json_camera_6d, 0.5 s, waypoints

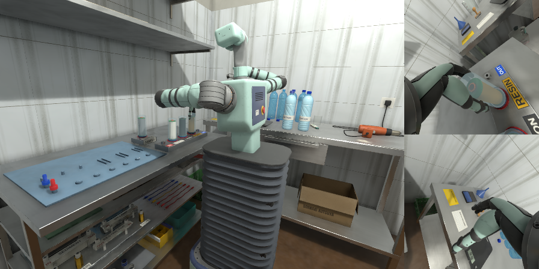R 243 -314 1490, -3 96 27, 2 -27 96, 81, tips 13 -10 103, 18 89 104, 3 90 105. L -75 -124 1359, -3 97 26, -29 24 -93, 67, tips 13 1 105, 20 -79 106, 6 -79 106. Base. Camera 393, 3 -96 -26
{"right": {"position": [0.243, -0.314, 1.490], "rotation": [-0.999, -0.037, 0.008, 0.018, -0.267, 0.964], "gripper": 0.081, "thumb": [0.013, -0.010, 0.103], "index": [0.018, 0.089, 0.104], "middle": [0.003, 0.090, 0.105]}, "left": {"position": [-0.075, -0.124, 1.359], "rotation": [0.957, 0.105, -0.269, -0.287, 0.239, -0.928], "gripper": 0.067, "thumb": [0.013, 0.001, 0.105], "index": [0.020, -0.079, 0.106], "middle": [0.006, -0.079, 0.106]}, "base": [0.000, 0.000, 0.000]}

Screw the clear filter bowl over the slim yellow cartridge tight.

{"right": {"position": [0.243, -0.314, 1.490], "rotation": [-0.999, -0.037, 0.009, 0.018, -0.267, 0.964], "gripper": 0.081, "thumb": [0.013, -0.010, 0.103], "index": [0.018, 0.089, 0.104], "middle": [0.003, 0.090, 0.105]}, "left": {"position": [-0.074, -0.125, 1.359], "rotation": [0.778, -0.147, 0.611, 0.628, 0.216, -0.747], "gripper": 0.067, "thumb": [0.013, 0.000, 0.105], "index": [0.020, -0.079, 0.106], "middle": [0.005, -0.078, 0.105]}, "base": [0.000, 0.000, 0.000]}
